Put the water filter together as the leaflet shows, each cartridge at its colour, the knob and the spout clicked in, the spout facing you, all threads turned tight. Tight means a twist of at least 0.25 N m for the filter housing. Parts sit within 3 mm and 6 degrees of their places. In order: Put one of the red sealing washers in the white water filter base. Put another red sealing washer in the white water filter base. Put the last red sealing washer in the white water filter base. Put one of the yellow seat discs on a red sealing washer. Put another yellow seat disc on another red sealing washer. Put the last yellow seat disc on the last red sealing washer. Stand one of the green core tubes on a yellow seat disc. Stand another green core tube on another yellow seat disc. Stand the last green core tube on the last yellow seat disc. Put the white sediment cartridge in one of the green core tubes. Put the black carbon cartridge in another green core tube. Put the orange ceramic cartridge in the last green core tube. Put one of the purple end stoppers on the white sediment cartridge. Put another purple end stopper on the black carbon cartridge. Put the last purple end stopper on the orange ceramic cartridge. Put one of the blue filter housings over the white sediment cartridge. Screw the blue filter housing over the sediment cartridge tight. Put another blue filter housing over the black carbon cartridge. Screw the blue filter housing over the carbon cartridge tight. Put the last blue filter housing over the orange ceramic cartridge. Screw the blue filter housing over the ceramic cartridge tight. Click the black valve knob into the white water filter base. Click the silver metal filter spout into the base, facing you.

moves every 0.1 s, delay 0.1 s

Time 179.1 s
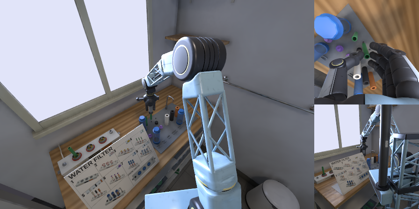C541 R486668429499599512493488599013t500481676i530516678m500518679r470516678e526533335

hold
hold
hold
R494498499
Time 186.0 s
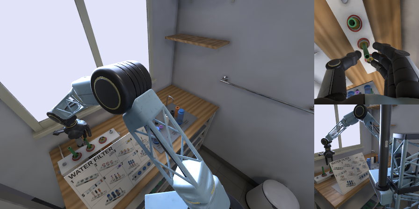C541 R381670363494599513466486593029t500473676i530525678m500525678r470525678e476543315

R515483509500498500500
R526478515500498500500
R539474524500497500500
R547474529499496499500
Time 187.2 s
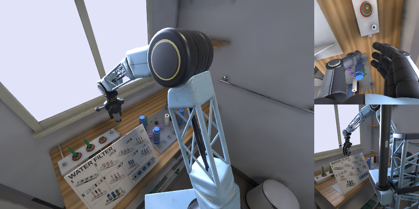C541 R433651394493599511452487587029t500473676i530525678m500525678r470525678e510527318

R558503535500495499500e529499512
R557505535500495499500
R558507535500496500500
R554509533500496500500
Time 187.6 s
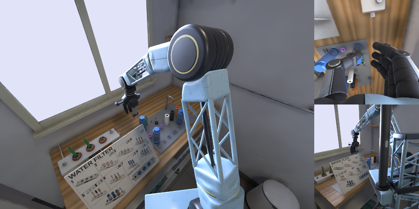C541 R456653408493599511446487583029t500473676i530525678m500525678r470525678e522526322

R547515528500496499500
R537522523500497499500
R523528514
R512528507500499500500
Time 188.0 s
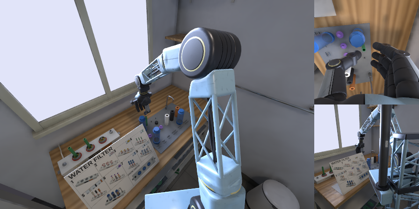C541 R474660418493599510442488580029t500473676i530525678m500525678r470525678e530528328

R504523503
R501516501
R501507500
hold
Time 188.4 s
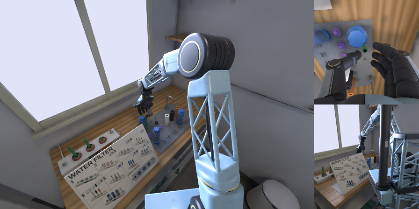C541 R476669419493599510441488580029t500473676i530525678m500525678r470525678e530532334

R500500500
hold
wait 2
R501505500
R501512500
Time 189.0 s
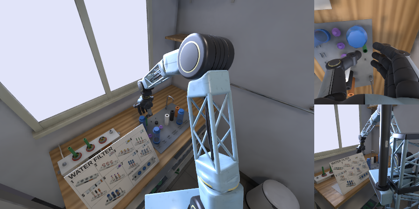C541 R476669419493599510441488580029t500473676i530525678m500525678r470525678e530532334

R500520500
R500523500
R500519499
R500511499
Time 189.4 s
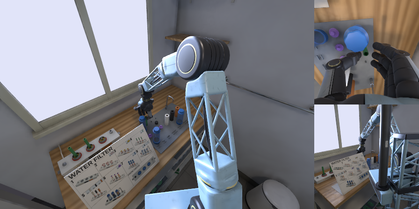C541 R477677419493599510441488580029t500473676i530525678m500525678r470525678e529535338

R500504500
hold
hold
hold
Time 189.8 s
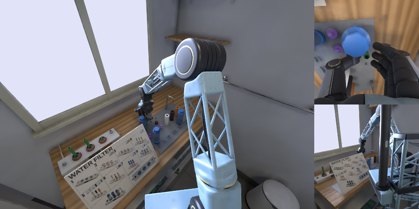C541 R476679419493599510441488580029t500473676i530525678m500525678r470525678e529536338

Rt500502500i500499500m500498500r500499500
Rt500505500i500496500m500495500r500496500
Rm500492500
Rt500505500i500496500m500495500r500496500
Rt500505500i500495500m500495500r500496500
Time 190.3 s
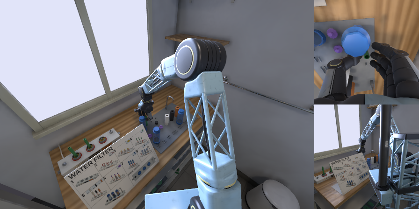C541 R476679419493599510441488580020t500477676i530522678m500520678r470521678e529536338

Rt500505500m500496500r500496500
Ri500495500r500496500
Rt500502499i500500499m500499499r500500499
Ri500501500r500501500
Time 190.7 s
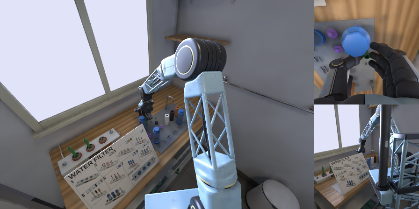C541 R476679419493599510441488580014t500481676i530517677m500518678r470517677e529536338

R500498500t500504499i500499500m500496499r500499500
R500494500i500499500
R500485500
R500477500
R500476500
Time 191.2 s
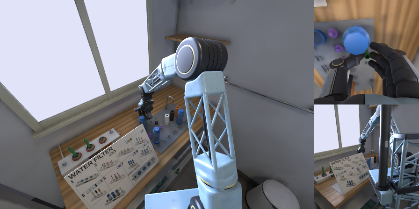C541 R477675419493599510441487580013t500482676i530516677m500518679r470516678e529533336

R500480499
R500489500
hold
hold
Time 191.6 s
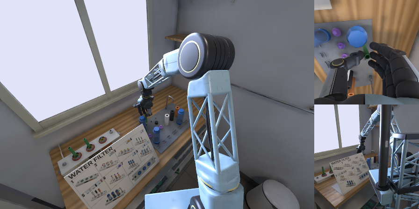C541 R476668419493599510441487580013t500482676i530516677m500518679r470516678e530531333

hold
R500495499
R499489499
R494481499
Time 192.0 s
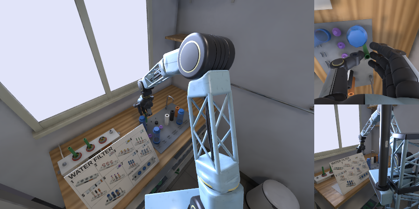C541 R476668419493599510441488580013t500482676i530516677m500518679r470516678e530531333

R487477499
R473476497500499500500
R460478494500497500500
R447484490500496500500
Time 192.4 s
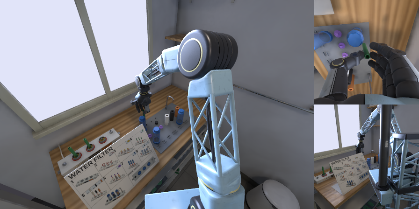C541 R471659419492599510441487580013t500482676i530516677m500518679r470516678e529529330

R439490486500496500500
R436494482500496500500
R436495478500496501500
R438497473501496501500
